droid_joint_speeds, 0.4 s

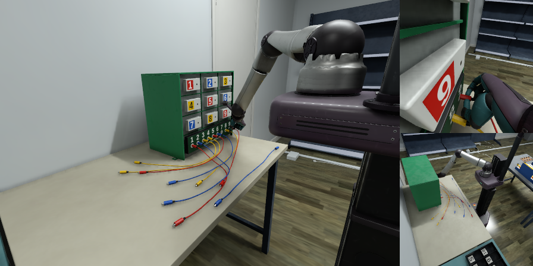R joints 48 81 17 70 46 -30 -3, 585 -446 57, 51 -5 -86, -5 -100 3, 0, tips 15 36 105, 18 57 108, 7 45 63, -10 43 56, -22 42 51. Torso joints 866. Base. Camera -9 576 418, 61 -73 -31, -77 -64 -3

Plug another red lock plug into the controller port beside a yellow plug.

[0.00, 0.00, 0.00, 0.01, -0.01, 0.00, 0.01, 1.00, -0.003, 0.001, 0.000, 0.000, 0.000, 0.000, 0.000, 0.000, 0.000, 0.000, 0.000, 0.000, 0.000, 0.000, 0.000, 0.000, 0.000, 0.000, 0.000]
